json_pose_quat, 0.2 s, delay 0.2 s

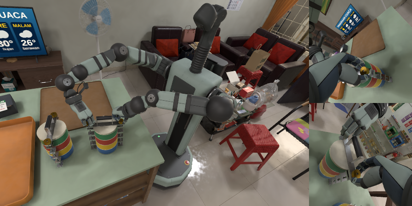R 604 -160 213, -1 0 -100, -9 100 0, 22, tips 13 22 105, 20 57 105, 6 56 106, -8 34 55. L 477 -82 212, 0 0 -100, -26 97 0, 21, tips 13 -23 104, 20 -56 105, 5 -56 105, -8 -34 55. Base. Camera 775 330 810, -59 -45 -67, -71 69 15
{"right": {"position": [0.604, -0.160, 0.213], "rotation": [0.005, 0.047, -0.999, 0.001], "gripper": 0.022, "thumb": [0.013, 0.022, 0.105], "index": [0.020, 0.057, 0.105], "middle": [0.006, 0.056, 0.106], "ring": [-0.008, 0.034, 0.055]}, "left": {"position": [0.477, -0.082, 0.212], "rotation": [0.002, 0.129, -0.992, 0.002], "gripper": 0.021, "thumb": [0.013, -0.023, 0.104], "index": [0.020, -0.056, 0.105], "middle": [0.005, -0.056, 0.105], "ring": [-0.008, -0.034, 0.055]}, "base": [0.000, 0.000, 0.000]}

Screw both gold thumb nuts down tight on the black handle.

{"right": {"position": [0.603, -0.160, 0.213], "rotation": [0.006, -0.130, -0.991, 0.004], "gripper": 0.004, "thumb": [0.013, 0.029, 0.103], "index": [0.019, 0.053, 0.104], "middle": [0.005, 0.050, 0.104], "ring": [-0.008, 0.034, 0.052]}, "left": {"position": [0.477, -0.081, 0.212], "rotation": [-0.001, -0.051, -0.999, 0.001], "gripper": 0.004, "thumb": [0.013, -0.033, 0.102], "index": [0.019, -0.048, 0.104], "middle": [0.005, -0.050, 0.103], "ring": [-0.008, -0.034, 0.051]}}
